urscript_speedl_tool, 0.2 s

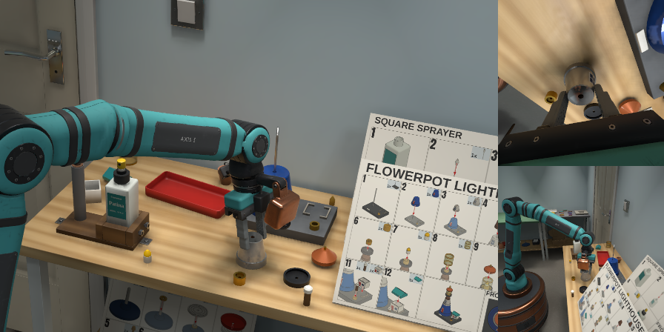R 64 1009 1487, 14 98 -11, 64 0 77, 47. Camera 1069, 3 49 87, 100 -5 0

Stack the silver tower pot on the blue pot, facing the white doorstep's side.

speedl(in_tool([-0.001, 0.000, 0.005, 0.01, 0.01, 0.00]), a=5)
rq_move(168)
